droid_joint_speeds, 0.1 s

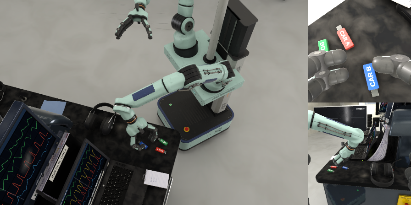R joints -7 -20 -11 139 71 55 -45, 454 -113 1313, 60 80 -7, 79 -60 -9, 152, tips 0 -92 177, 15 90 178, -15 90 178. L joints -5 42 -1 75 164 -105 65, 637 378 1030, -19 53 -82, 97 22 -9, 35, tips 0 30 159, 15 -28 160, -15 -28 160. Torso joints 501. Camera 879 942 2546, -23 -44 -87, -88 47 -1

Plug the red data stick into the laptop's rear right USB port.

[0.00, 0.00, 0.02, -0.01, 0.00, -0.02, 0.03, 0.00, 0.000, 0.000, 0.000, 0.000, 0.000, 0.000, 0.000, 0.000, 0.000, 0.77, -0.01, 0.93, -0.04, 0.05, -0.70, 0.66, 0.77, 0.000, 0.000, 0.000, 0.000, 0.000, 0.000, 0.000, 0.000, 0.000, -0.006]
